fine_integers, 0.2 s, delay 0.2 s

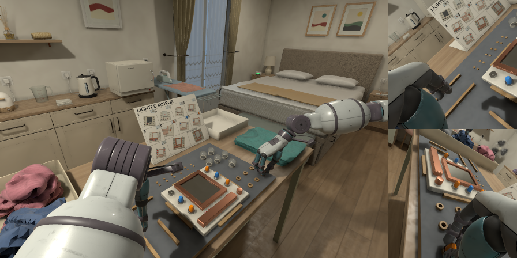R 556 -294 47, 4 6 -100, 49 87 7, 6, tips 22 45 153, 33 71 154, 9 70 154. L 648 278 172, 0 0 -100, -94 34 0, 119, tips 21 12 152, 30 -128 154, 6 -128 154. Base. Camera 259 440 599, 65 -62 -44, -68 -73 2
55637,-29428,4694,7966,30170,989,578,2188,4452,15262,3325,7143,15405,899,6997,15409,64812,27754,17162,-18079,25657,10,11900,2143,1202,15234,2972,-12770,15420,592,-12839,15448,0,0,0

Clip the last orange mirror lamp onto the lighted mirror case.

56413,-27565,8559,7965,30166,992,0,2292,5833,14868,3230,6398,15228,800,6259,15122,64809,27760,17148,-18079,25656,9,11883,2198,1160,15231,2967,-12774,15401,595,-12842,15443,-3,1,-1
